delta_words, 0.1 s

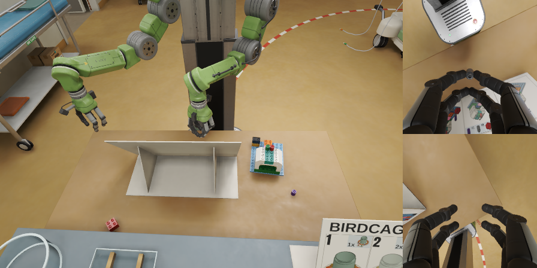R -488 666 712, 0 100 0, -82 0 58, 44, tips 19 -30 146, 18 30 146, -18 30 147, -18 -30 146. L -50 727 694, -1 100 0, 87 1 -50, 10, tips 18 12 146, 18 -13 146, -18 -6 145, -18 4 145. Base. Camera 802, -5 73 68, 100 7 0

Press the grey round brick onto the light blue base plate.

R right 0 close 1t500499500i500500500m500500500r500500500 L right 59 up 8 near 14 ccw 24 tipright 1 close 10t500486493i500520491m500518491r500482490 B500500500
